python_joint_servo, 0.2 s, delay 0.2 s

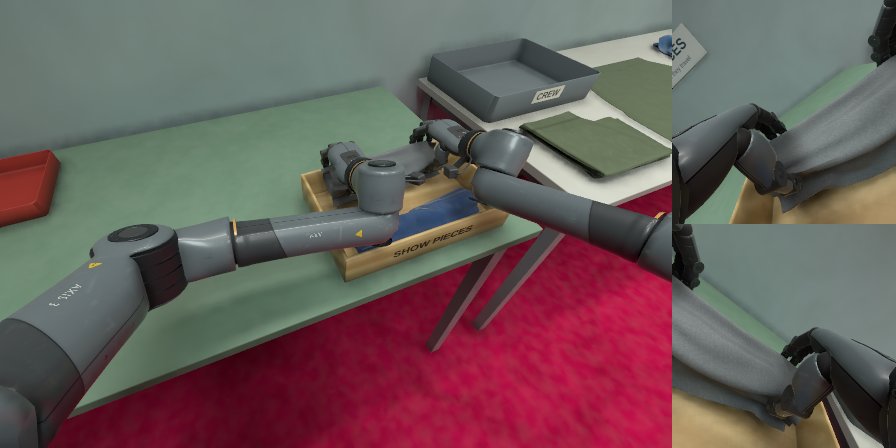R joints 53 62 -68 85 26 -12 58, 752 -210 80, 43 20 -88, 81 34 47, 59, tips 16 10 123, 27 86 125, 6 85 125, -15 79 121. L joints 62 20 -74 82 1 -91 100, 675 -18 80, 43 16 -89, -82 -36 -46, 59, tips 16 -7 124, 27 -83 124, 6 -83 125, -15 -76 121. Torso joints 582. Base. Head 0 49. Camera 129 0 534, 66 0 -75, 0 -100 0
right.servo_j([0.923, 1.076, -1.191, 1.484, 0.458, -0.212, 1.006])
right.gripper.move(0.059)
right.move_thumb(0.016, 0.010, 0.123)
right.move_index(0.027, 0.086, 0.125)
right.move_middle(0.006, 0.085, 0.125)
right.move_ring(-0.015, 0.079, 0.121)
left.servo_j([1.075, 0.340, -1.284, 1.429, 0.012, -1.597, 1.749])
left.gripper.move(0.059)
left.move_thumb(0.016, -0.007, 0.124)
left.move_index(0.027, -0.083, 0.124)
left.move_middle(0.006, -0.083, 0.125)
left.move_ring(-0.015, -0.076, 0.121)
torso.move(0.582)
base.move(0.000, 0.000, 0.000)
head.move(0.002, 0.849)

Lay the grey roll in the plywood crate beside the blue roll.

right.servo_j([0.906, 1.072, -1.180, 1.486, 0.439, -0.217, 1.005])
right.gripper.move(0.044)
right.move_thumb(0.018, 0.022, 0.123)
right.move_index(0.027, 0.078, 0.125)
right.move_middle(0.006, 0.080, 0.124)
right.move_ring(-0.016, 0.079, 0.121)
left.servo_j([1.072, 0.326, -1.293, 1.416, 0.005, -1.608, 1.755])
left.gripper.move(0.044)
left.move_thumb(0.018, -0.022, 0.123)
left.move_index(0.026, -0.076, 0.124)
left.move_middle(0.006, -0.078, 0.124)
head.move(0.003, 0.848)
